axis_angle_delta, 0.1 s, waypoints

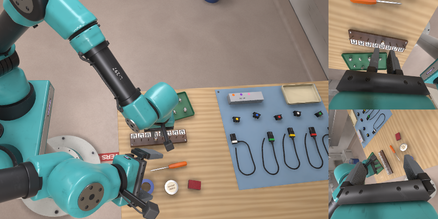R 554 -254 304, 70 21 -69, -25 -82 -51, 94. L 597 -72 121, 2 -10 -100, -100 -5 -1, 22. Camera 530 -365 891, 11 43 -89, 99 -7 9

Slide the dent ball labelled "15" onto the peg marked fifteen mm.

right position: 0.0 0.0 0.0
left position: 0.0 0.4 1.4; rotation: -1.00 -0.03 0.01 3.8
